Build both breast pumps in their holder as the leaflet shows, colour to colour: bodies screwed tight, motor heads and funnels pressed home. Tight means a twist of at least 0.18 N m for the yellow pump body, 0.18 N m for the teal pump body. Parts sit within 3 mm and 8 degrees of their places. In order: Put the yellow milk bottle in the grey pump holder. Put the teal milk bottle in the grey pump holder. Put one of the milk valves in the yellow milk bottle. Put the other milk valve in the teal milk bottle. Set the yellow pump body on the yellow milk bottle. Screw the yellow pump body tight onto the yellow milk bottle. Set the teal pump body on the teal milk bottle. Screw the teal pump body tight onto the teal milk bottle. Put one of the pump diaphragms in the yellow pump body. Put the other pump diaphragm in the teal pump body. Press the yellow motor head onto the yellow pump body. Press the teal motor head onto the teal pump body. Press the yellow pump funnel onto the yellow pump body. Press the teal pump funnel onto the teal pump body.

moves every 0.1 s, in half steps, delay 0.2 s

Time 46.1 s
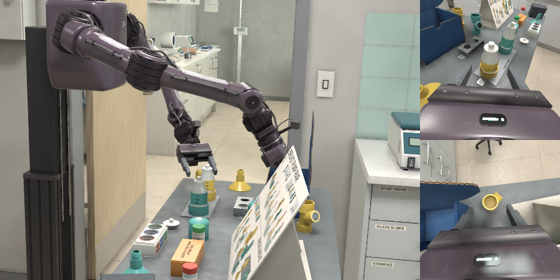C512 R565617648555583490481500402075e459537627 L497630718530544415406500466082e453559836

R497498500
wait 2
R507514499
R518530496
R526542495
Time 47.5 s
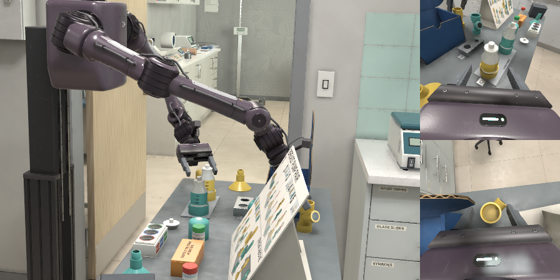C512 R573630647555583489481500402075e465543641 L497630718530544415406500466082e453559836

R497498500500500500467
hold
hold
hold
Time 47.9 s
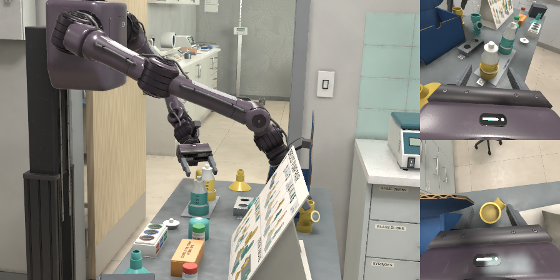C512 R573630647555583489481500402075e465543641 L497630718530544415406500466082e453559836

hold
hold
hold
hold
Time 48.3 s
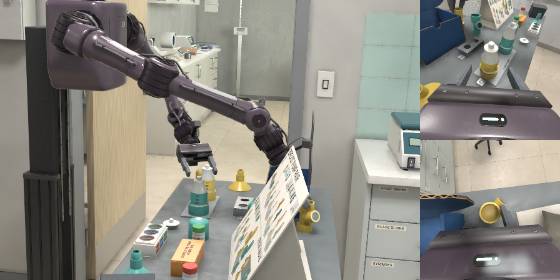C512 R573630647555583489481500402047e466543641 L497630718530544415406500466082e453559836

R494494500
R487482501
R475468503
R453460507
R439454509500498500500
R448434509500492500500
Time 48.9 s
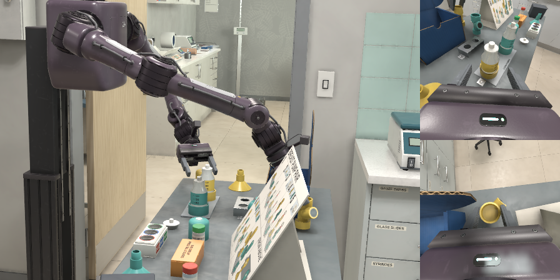C512 R571627647555583489481500402047e463541636 L498630718530544415406500466082e453559836

R466414511501488501500
R480404514501484501500
R481406521500482500500
R467422541500480500500
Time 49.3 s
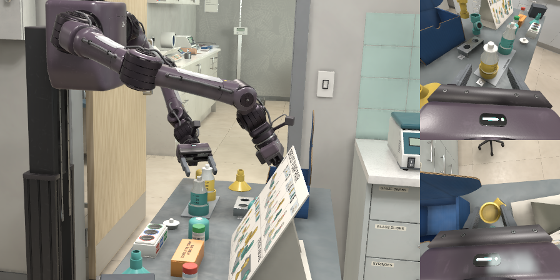C512 R560612649556583492486500401047e456535622 L497630718530544415406500466082e453559836

R448442562501480501500e487474481
R437462573500482500500
R434480576500482500500
R433494580500482500500
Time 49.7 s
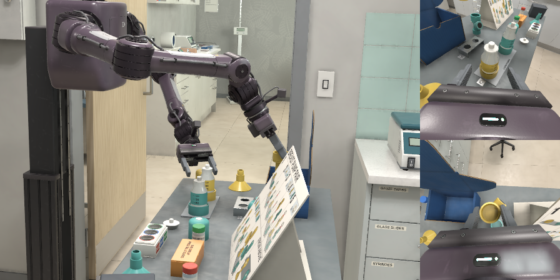C512 R553595658556583501501500400047e452528616 L497630718530544415406500466082e453559836

R433498580501484501500
R431500578501484501500
R431500578500484500500
R431498578500484500500
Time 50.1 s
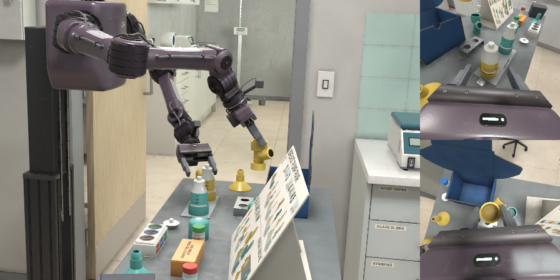C512 R539593676556583508514500401047e450528615 L497630718530544415406500466082e453559836

R433498577500484500500
R441498569500486500500
R448500559500488500500e518500519
R461500541500490500500
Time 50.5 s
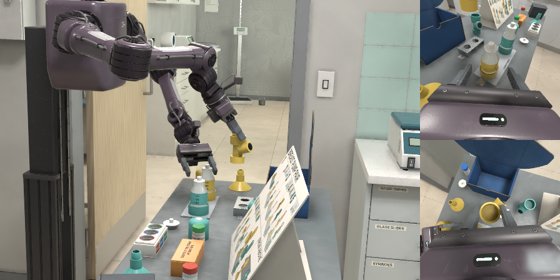C512 R524593693554583515526500404047e451529616 L497630718530544415406500466082e453559836

R476498524
R487498510501498501500
hold
hold
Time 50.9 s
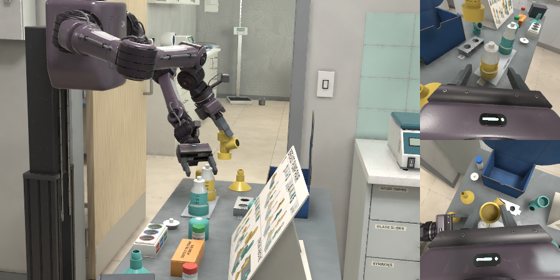C512 R516593703553583518533500406047e454530619 L497630718530544415406500466082e453559836

hold
R497498500
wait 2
R486504506
R472508511
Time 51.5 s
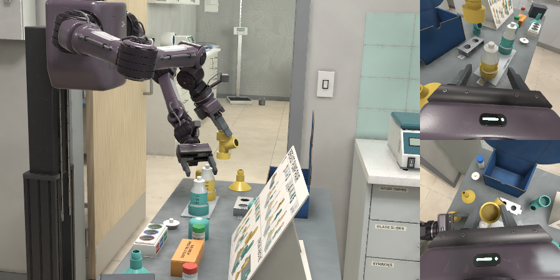C512 R515593703553583519533500406047e454530619 L497630718530544415406500466082e453559836

R460510514
R456512515
R459514515499500499500
R465512512
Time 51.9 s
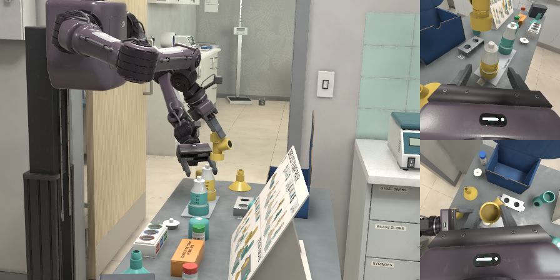C512 R509595706553583519533500406047e454531620 L497630718530544415406500466082e453559836

R477506508
R487504504
R493510501
R496514499
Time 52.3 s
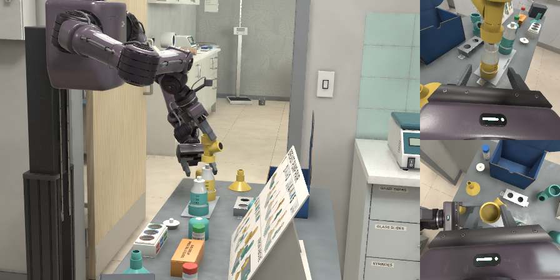C512 R503597708553583519533500406047e455533621 L497630718530544415406500466082e453559836

R497514497
R496512499
R497508500
R499504499
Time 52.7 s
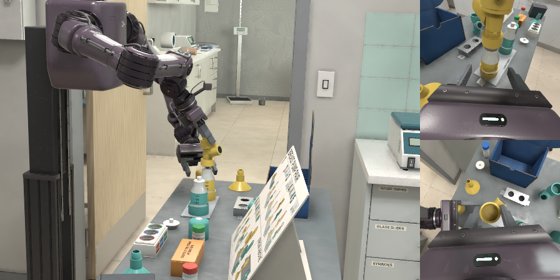C512 R503601708553583519533500406047e455535621 L497630718530544415406500466082e453559836

hold
hold
R497498500
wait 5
R499500501500502500500
R497506500500514500500
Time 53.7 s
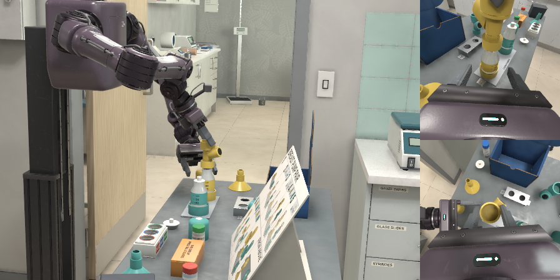C512 R503602708553583519533500406047e454535621 L497630718530544415406500466082e453559836

R497510500500520500500
R497508500500504500500
R497508500500480500500
R496508499500468500500
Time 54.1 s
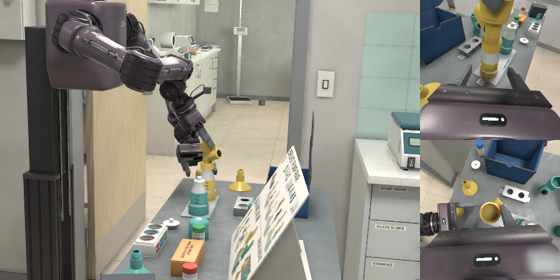C512 R503603709554583514525500403047e456537624 L497630718530544415406500466082e453559836

R496510499500468500500
R496512499501494501500 L499500499
R499512499501520501500
R497514500500532503500
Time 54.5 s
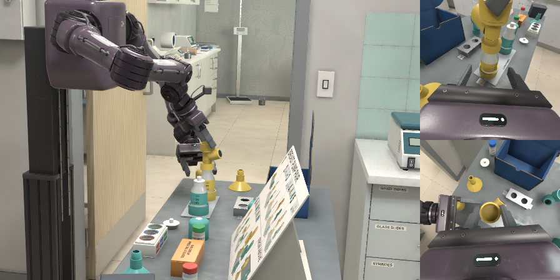C512 R503604708552582523543499409047e452535618 L497630718530544415406500466082e453559836

R499510499500528503500e527510533
R497498500500504500500
R496498499500484500500
R496498499500484500500
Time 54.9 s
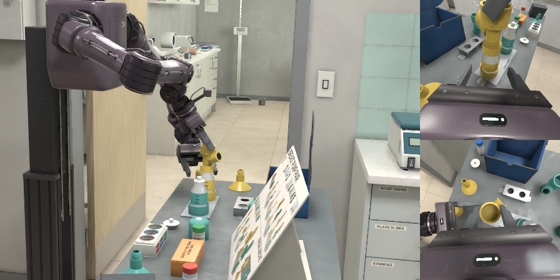C512 R503605709554583514525500403047e456538624 L498630718530544415406500466082e453559836

hold
hold
hold
R497498500500500500528
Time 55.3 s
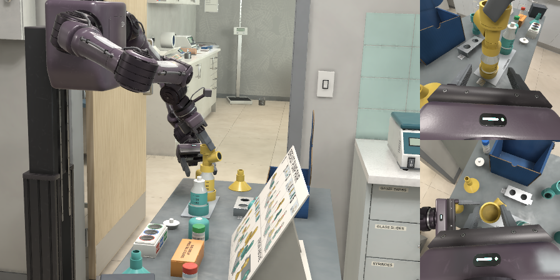C512 R503605708553583519533500406047e454537621 L497630718530544415406500466082e453559836

hold
hold
hold
hold
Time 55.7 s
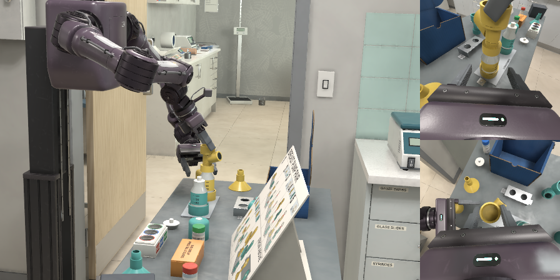C512 R503605709553583519533500406047e454537621 L497630718530544415406500466082e453559836

hold
hold
hold
hold
hold
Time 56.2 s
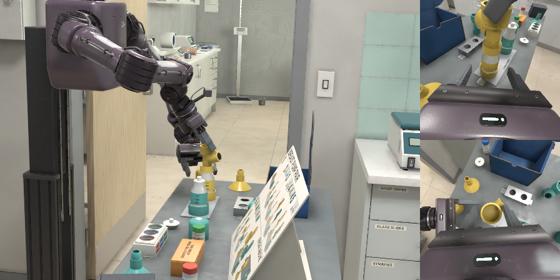C512 R503605709553583519533500406067e454537621 L497630718530544415406500466082e453559836

R497496500 L499496499
R490486498499494499500 L500484494
R484478496494484500500 L503472486
R489482497486460503500 L506480472
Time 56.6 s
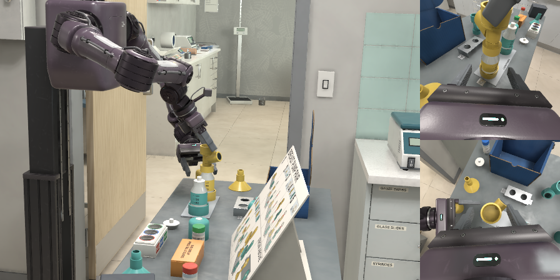C512 R503605709553583519534500406075e454537621 L497630718530544415406500466082e453559836

R494492503477436505500 L509498460
R497498503473426504500 L513516462
R497496503473422504500 L512528469
R497496503472420505500 L506536475500502500500
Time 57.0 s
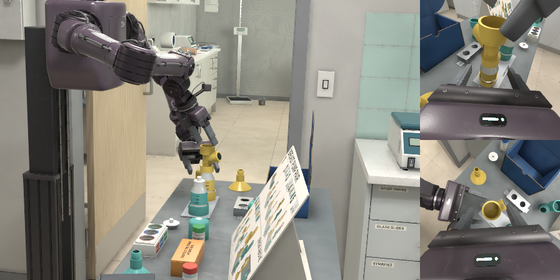C512 R501602709543587525566490425075e453532619 L500627711530544415406500466082e455560834

R497496503472420505500 L503536477
R496496501472422505500 L503528483
R496496499472422505500e536462540 L502520487
R497496497472422505500 L500512494
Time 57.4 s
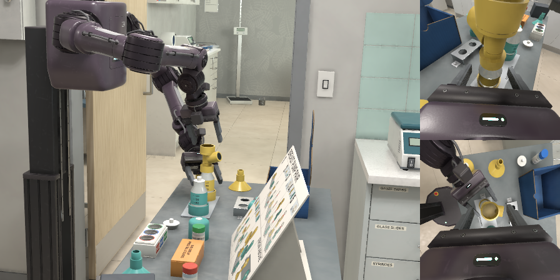C512 R501601709523594526596482480075e458525622 L502635705529544415406500467082e457566826

R497496497472422505500e539456554 L497502497
R499496499474424505500e536432565
R500496497474426505500e532424572
R501506496477440503500e523444567
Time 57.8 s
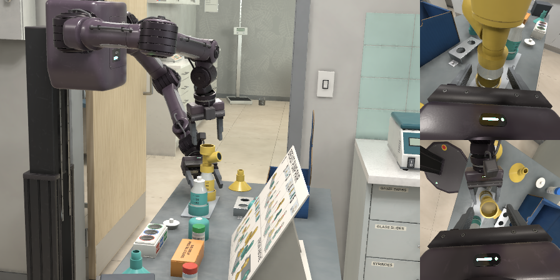C512 R500601709506599514590489541075e466517633 L502637704529544415406500467082e457568824

R500520494484458501500e515464552
R499526496493478501500e510488533
R497524497497492500500 L500498497501500499461
R497514497
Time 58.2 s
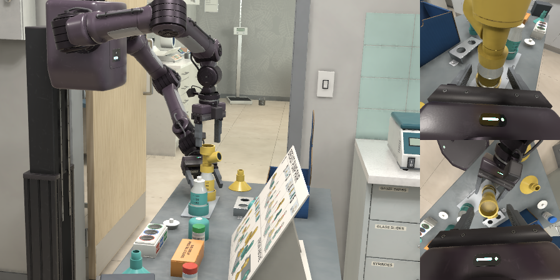C512 R501604708500600500567500575075e471503646 L502637704529544415406500467082e457568824

L497498497500500500500
hold
hold
L497500500
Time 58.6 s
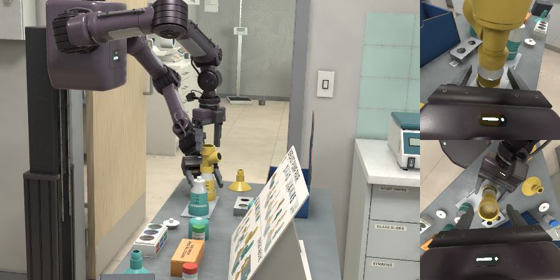C512 R501606708500600500565500576075e472504648 L502637704530544415406500467080e457568824

hold
L497500500
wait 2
R494500497
R493500493500500500467
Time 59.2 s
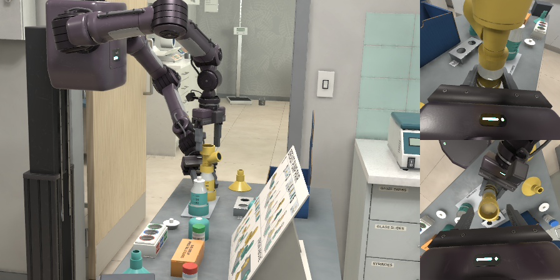C512 R501606708500600500565500576075e472504648 L502637704530544415406500467049e457568824

R494498494
hold
hold
hold
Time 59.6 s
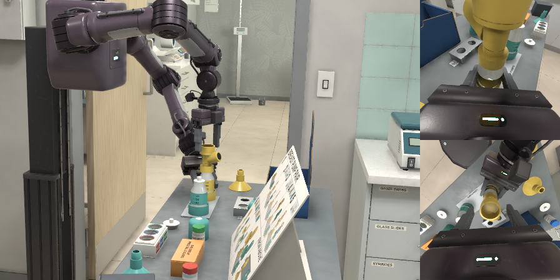C512 R500607707500600500565500576072e472504648 L502637704530544415406500467049e457568824

hold
R496500499500508500500
R496500499500542500500
R497500497500580500500
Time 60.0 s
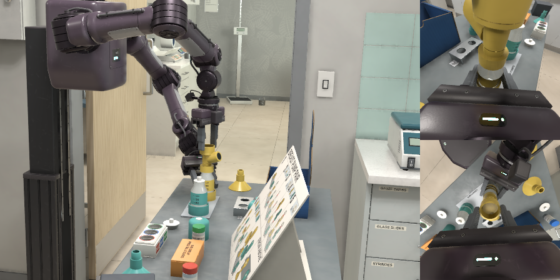C512 R501606707500600500565500576046e472504648 L502637704530544415406500467049e457568824

R499500499500598500500
R499500499501600499500e500520492
R496500499501600499500e500504500
R497500500501600499500e500500500
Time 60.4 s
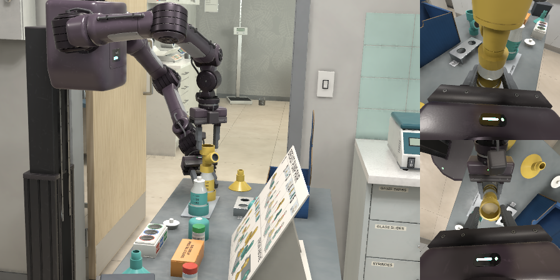C512 R501607707500600499594500533046e472508646 L502637704530544415406500467049e457568824

R497500500500600500500e501498504
R499500499500600500500
R499500499501600499500e500500500
R497500497501600499500
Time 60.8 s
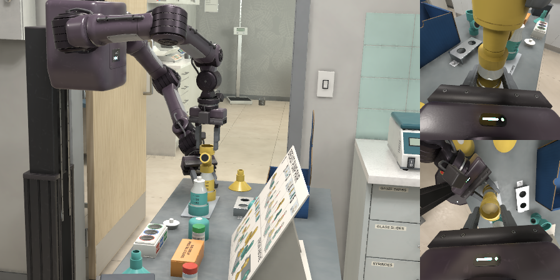C512 R500607707500600500591500458046e472509646 L502637704530544415406500467049e457568824

R499500499499600499500e501502501
R499500499499600499500e501498504
R499500499499600499500e501504501
R497498497499600499500e501498504
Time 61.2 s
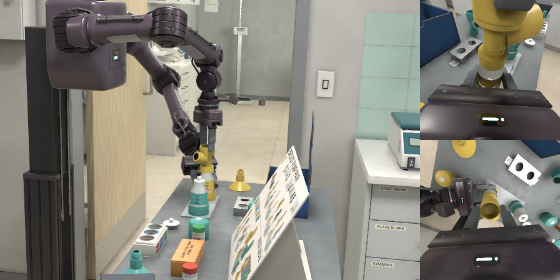C512 R500607707500600500536500407046e472509646 L502637704530544415406500467049e457568824

R497500497500600500500e501500504
R497498497500600500500e501496507
R497498497499600499500
R499498499499600499500e501500504
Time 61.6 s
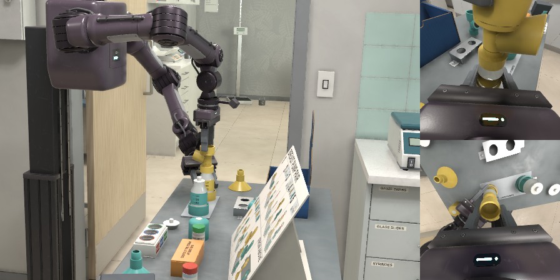C512 R500607707500600500461500408046e472509645 L502637704529544415406500467049e457568824

R497498497500600500500e501500504
R497498497500600500500e501500504
R497498497500600500500e501500504
R499498499500600500500e501502504
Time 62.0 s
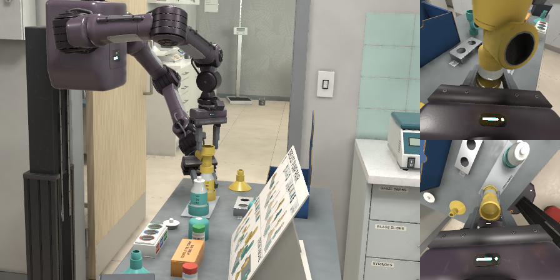C512 R501607707500600500408500461046e472509645 L502637704529544415406500467049e457568824

R499498499500600500500e501500504
R496498499500600500500e501502504
R496498499500600500500e501498504
R497498497500600500500
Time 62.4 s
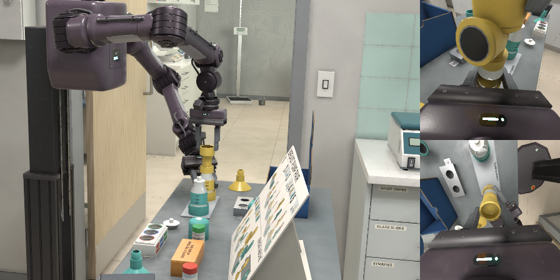C512 R501607707500600500407500536046e472509645 L502637704529544415406500467049e457568824

R497498497500600500500e501518501
R497498497500596500500
R497498497500580500500e501502504
R497498497500558500500e501488507
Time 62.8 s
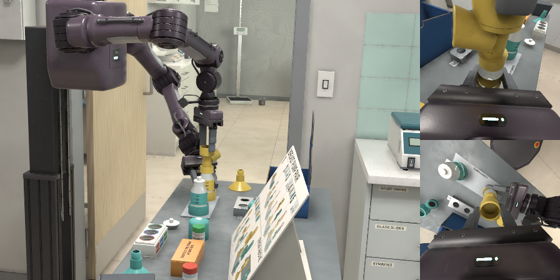C512 R501607707500600500459500591046e472511645 L502637704530544415406500467049e457568824

R497498500500530500500
hold
hold
R497498497500500500500
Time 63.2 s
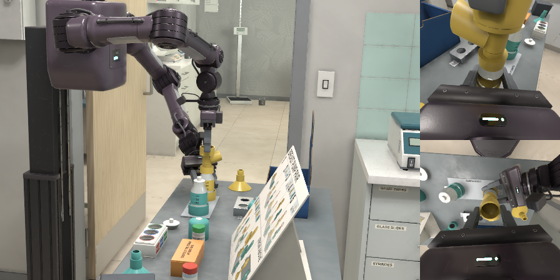C512 R501607707500600500502500600046e472511645 L502637704530544415406500467049e457568824

R496498499500500500517
hold
hold
hold
hold
